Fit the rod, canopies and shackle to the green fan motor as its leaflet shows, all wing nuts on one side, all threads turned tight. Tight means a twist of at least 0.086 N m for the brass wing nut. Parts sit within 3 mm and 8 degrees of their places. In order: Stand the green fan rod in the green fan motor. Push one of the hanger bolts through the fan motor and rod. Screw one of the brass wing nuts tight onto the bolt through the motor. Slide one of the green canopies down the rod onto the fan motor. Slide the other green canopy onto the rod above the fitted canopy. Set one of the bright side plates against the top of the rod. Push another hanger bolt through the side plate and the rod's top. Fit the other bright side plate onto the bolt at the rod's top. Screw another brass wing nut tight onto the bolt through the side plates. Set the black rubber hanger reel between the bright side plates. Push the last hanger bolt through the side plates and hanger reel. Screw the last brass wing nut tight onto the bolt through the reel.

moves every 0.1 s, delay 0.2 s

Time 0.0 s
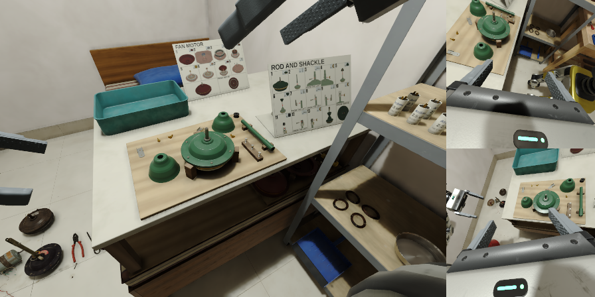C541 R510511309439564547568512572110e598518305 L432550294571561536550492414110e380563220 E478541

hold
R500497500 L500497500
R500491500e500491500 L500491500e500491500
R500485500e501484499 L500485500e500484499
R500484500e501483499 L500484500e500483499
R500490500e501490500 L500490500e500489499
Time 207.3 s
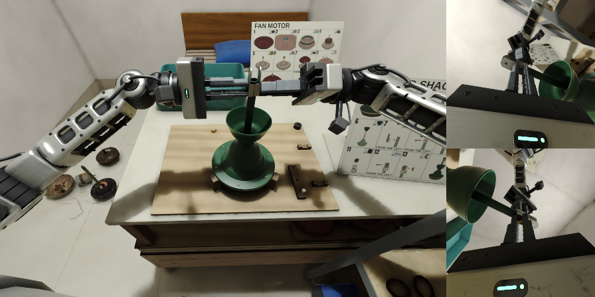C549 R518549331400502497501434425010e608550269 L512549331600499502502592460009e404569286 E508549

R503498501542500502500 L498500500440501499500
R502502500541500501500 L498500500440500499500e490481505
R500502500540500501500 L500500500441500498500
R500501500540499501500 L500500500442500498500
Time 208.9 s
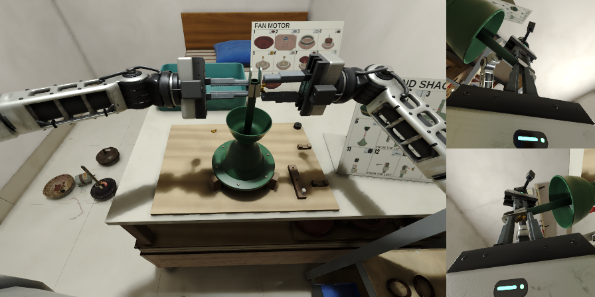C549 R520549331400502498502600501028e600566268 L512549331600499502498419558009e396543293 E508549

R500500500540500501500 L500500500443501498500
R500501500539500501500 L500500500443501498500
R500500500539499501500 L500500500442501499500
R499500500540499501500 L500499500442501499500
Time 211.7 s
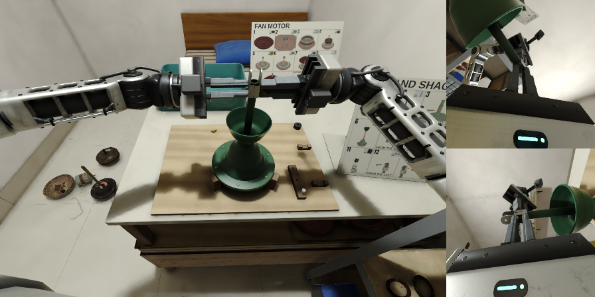C549 R518549331400501498501600505010e599567268 L512549331600499502498423563009e396542293 E508549

R500500500460500499500 L500500500557500501500
R500500500460501499500 L500500500558499501500
R500500500461501498500 L500500500558499501500
R500500500461501498500 L500500500558499501500
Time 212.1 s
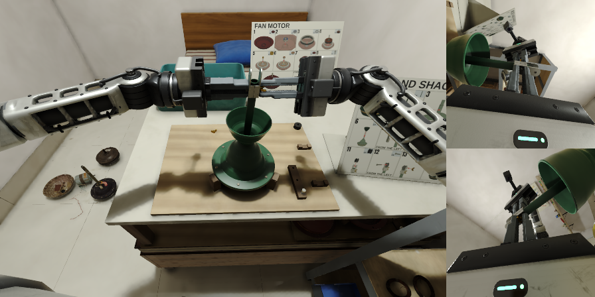C549 R518549331400501498502586449010e602563268 L512549331600499502499401483009e396548292 E508549

R500500500460501499500 L500500500557499501500
R500500500460500499500 L500500499557500502500
R500500500460500499500 L500500500558500502500e505513497
R500499501461501499500 L500500500558500501500
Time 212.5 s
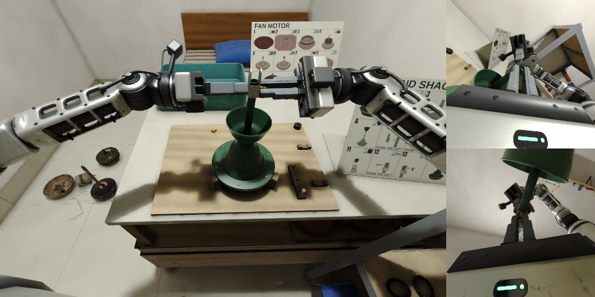C549 R518549331400501498503536407010e605558269 L512549331600499502502458409009e398557289 E508549

R500500500461501499500 L501500500558500501500
R500500500460501498500 L500500499558499501500
R500500500460500498500 L500500499557500501500
R500500500461500499500 L500500500557500501500
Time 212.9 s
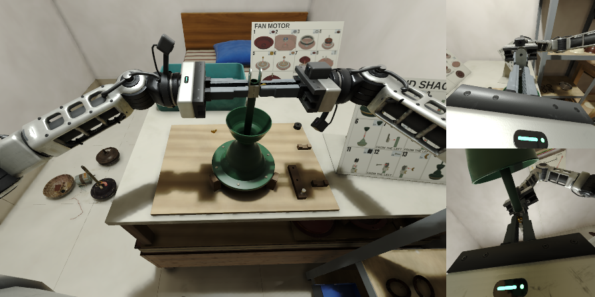C549 R518549331400501498502478402010e607553269 L512549331600499502502542409009e401565287 E508549

R501500501461501499500 L501500500558500502500e509513497
R501500500463501499500 L501500500554500501500
R500500500476501499500 L500500499534500501500
hold
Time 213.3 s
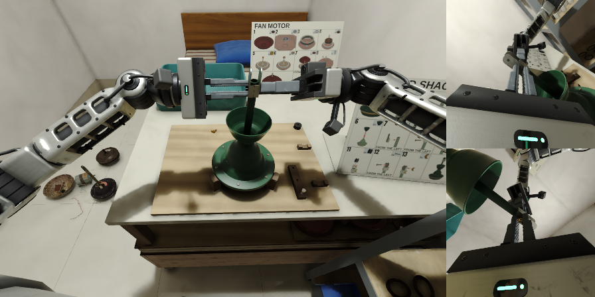C549 R518549331400501498501433426010e608550270 L512549331600500502501592461009e404570286 E508549

L500500500502500500500
L500500500
hold
R500500500503500500518 L500500499496500500500
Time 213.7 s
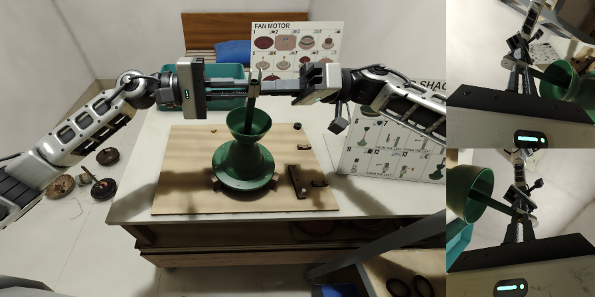C549 R518549331400502498500423436010e609548270 L512549331600499502501598481009e406572285 E508549

R503500500516499500500 L500500499476501500500
R505500500531499501500 L500500500455501499500
R504500500538499501500 L500500501444500499500
R501500500540500501500 L500500500442500499500e489482505
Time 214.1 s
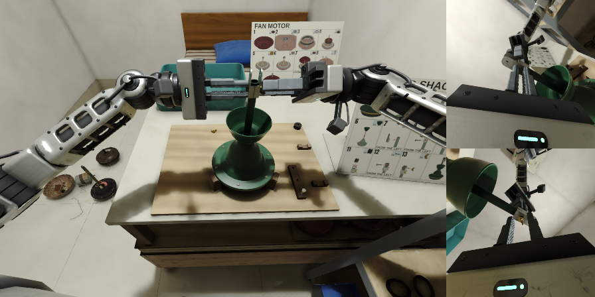C549 R519549331400502498501435424028e608548270 L512549331600500501501591458009e405571285 E508549

R500500500540500501500 L500500500442500499500
R500500500540499501500 L500500500442500498500
R500500500540499501500 L500500500442500498500
R500500500539499501500 L499500500442501499500
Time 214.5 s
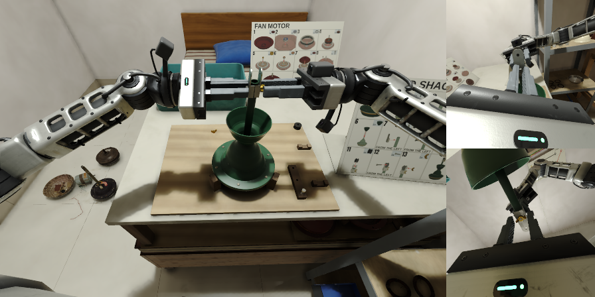C549 R519549331400502498502488401028e608553268 L512549331600499502502528404009e401564287 E508549

R500500500539499501500 L500500500442501499500e493480506
R500500500540500501500 L500500500443500499500
R500501500540500502500 L500500500443500499500
R500500500539499501500 L500500500442500499500
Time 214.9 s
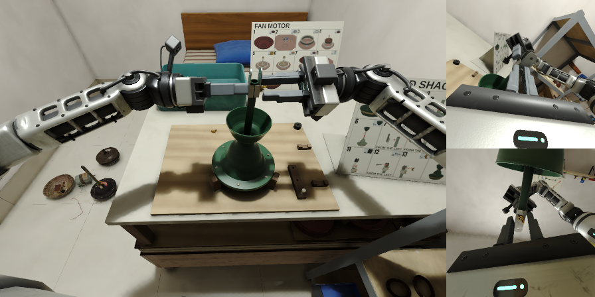C549 R519549331400502498503545411028e605557268 L512549331600499502501445416009e398557289 E508549

R500500500539499501500 L500500500442501499500
R500500500540499501500 L500500500442501498500
R500500500540499501500 L500500500442500499500
R500500500539500501500 L500500500443500499500
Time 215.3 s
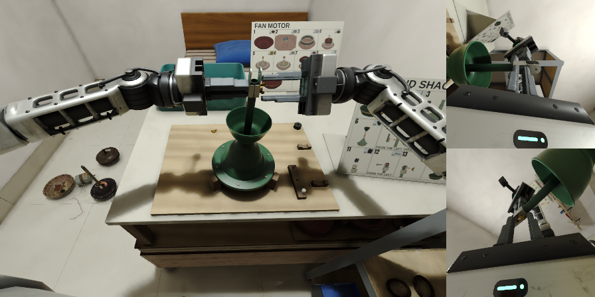C549 R519549331400502498503587451028e603562268 L512549331600499502499401487009e396550291 E508549

R500500500539500501500 L500500500443501499500
R500500500540499501500 L500500500442501498500
R499499500540499501500 L500500500442500499500e500482504
R500500500539499501500 L500500500443500499500
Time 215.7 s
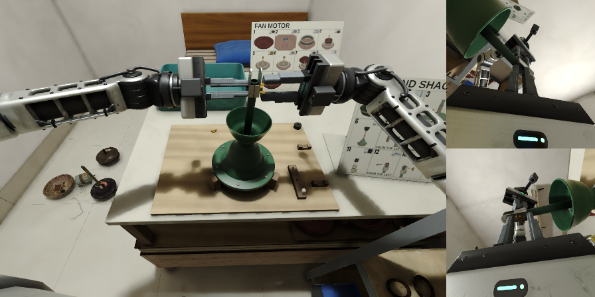C549 R519549331400502498502599516028e600567268 L512549331600499502498433574009e396542293 E508549

R500500500539499502500 L500499500443501499500
R500501500540499502500 L500499500442501498500
R500500500540500501500 L500500500442501498500
R499500500540500501500 L500500499443501499500
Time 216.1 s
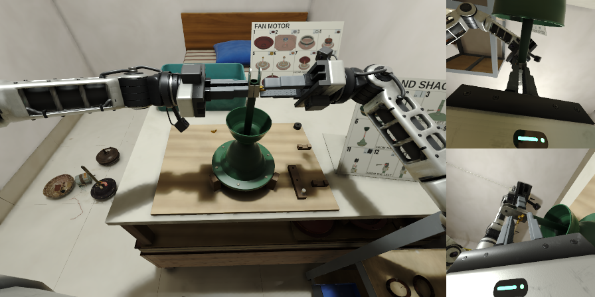C549 R519549331400502497500578562028e597569268 L512549331600500502498502600009e396536294 E508549

R497500500539499501500 L501500500443501499500e503480505
R495500500537499501500 L501500500446500499500
R496500500523500501500 L500500500466500499500
R498500499508500500500
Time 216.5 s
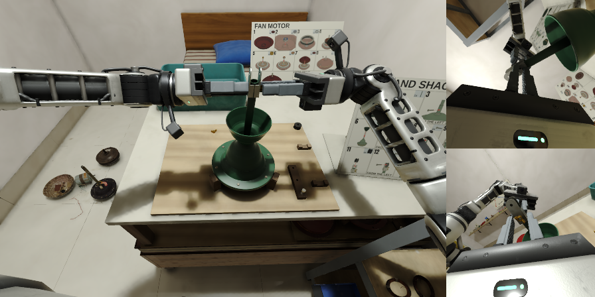C549 R519549331400502498498531595028e593573268 L512549331600500502499576565009e397529296 E508549

L500500500498500500500
R500500500500500500500 L500500500500500500500
hold
R500500500500500500472
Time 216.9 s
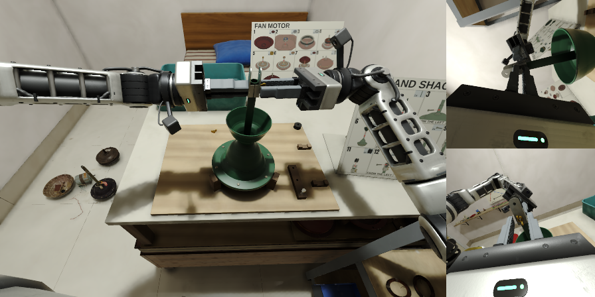C549 R518549331400502498498517598028e592574268 L512549331600500502499588548009e397527296 E508549

hold
hold
hold
R500499500497500500500 L501499500504500500500
R500499500484500500500 L501499500524500500500
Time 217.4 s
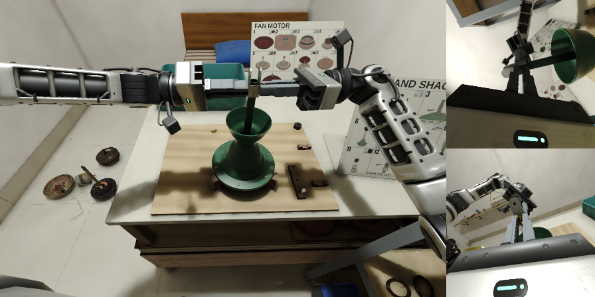C549 R518549331400502498498517598010e592574268 L512549331600500502499588548009e397527296 E508549

R500500500469500499500 L500500500545500501500
R499500500462501499500 L500500500555500501500
R500500500461501499500 L500500500556499501500
R500500500461500499500 L500500499556499501500
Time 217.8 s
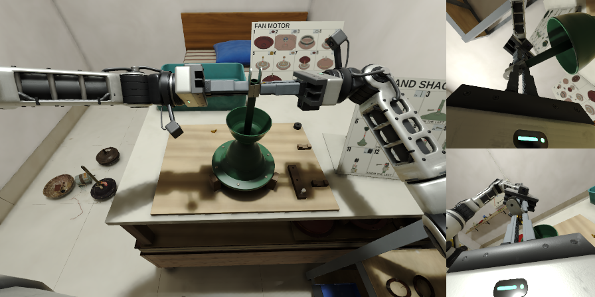C549 R518549331400502497498540592010e593573268 L512549331600500502499567575009e397529296 E508549

R500500501461501499500 L500500500557500501500
R500500501461501499500 L500500500557500501500
R500500500461501499500 L501500499557500501500
R500500500461501499500 L500500499557500501500
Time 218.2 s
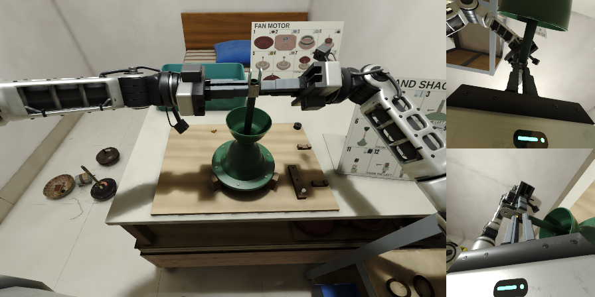C549 R518549331400501498500587549010e597569268 L512549331600499502498478598009e396538294 E508549

R500500500461501499500 L500499499556500501500
R500500501461501499500 L500499499556499501500e501513497
R500501501461500498500 L500500499557500501500
R500501501461501498500 L500500499557500501500
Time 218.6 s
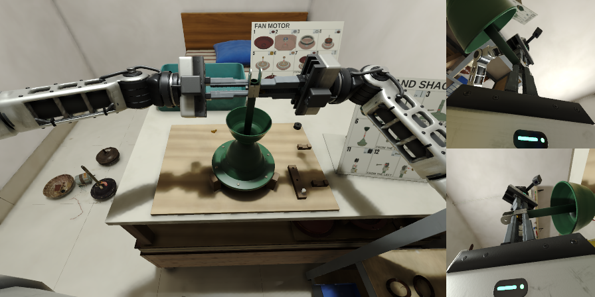C549 R518549331400501498501600500010e600566268 L512549331600500502498418558009e396543293 E508549

R500501501461501498500 L501500499556500501500
R500501500461501499500 L501500499556500501500
R500501501461501499500 L501500499557500501500
R500501501461501498500e504493501 L500500499557500501500
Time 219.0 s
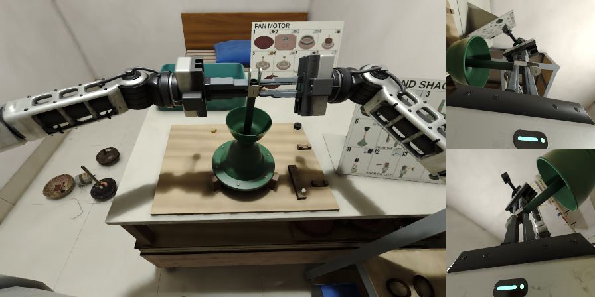C549 R518549331400501497503584445010e602562269 L512549331600500502500403477009e396550291 E508549

R500501500461501498500 L500500499557500501500
R500501501461501498500 L501500500556500501500e505515496
R500501501461501498500 L501500500556500501500
R500501500461500498500 L500500500557500501500
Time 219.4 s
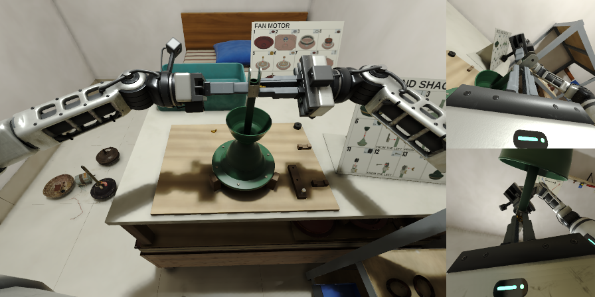C549 R518548331400501498502540408010e605558269 L512549331600500502502453412009e398557289 E508549

R500501500461500498500 L500500500557500501500
R500501501461501499500 L500500500557500501500
R500501500464501499500 L500500500553500501500e507513496
R500501500477500499500 L500500500534500501500
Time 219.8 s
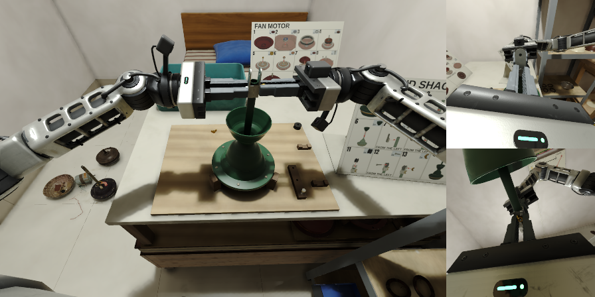C549 R518549331400501498502476403010e607553269 L512549331600499502502543410010e402566287 E508549

R500501500491500499500
L500500500502500500500
hold
hold
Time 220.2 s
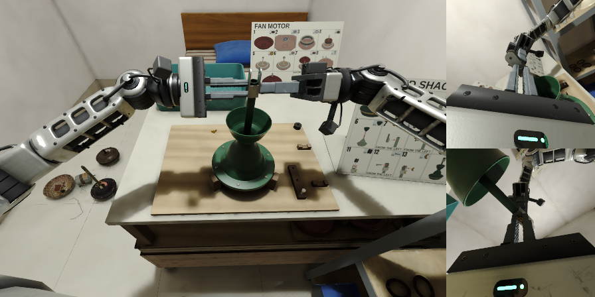C549 R518549331400501498501451413010e607551269 L512549331600499502502576435010e403568286 E508549

hold
Re497509499
Re493518498
Re491521498
Re489521499
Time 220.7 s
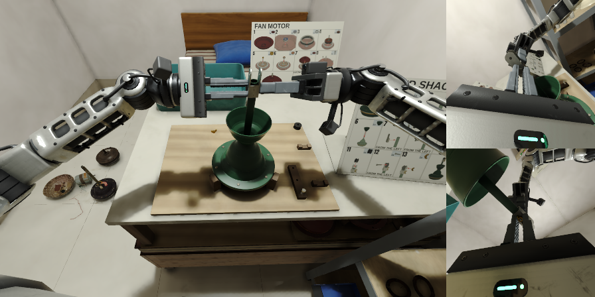C549 R518549331400501498501450413010e606555269 L512549331600499502502576435010e403568286 E508549

Re488521498
R499501500e486521499
Re485521499
Re486518499
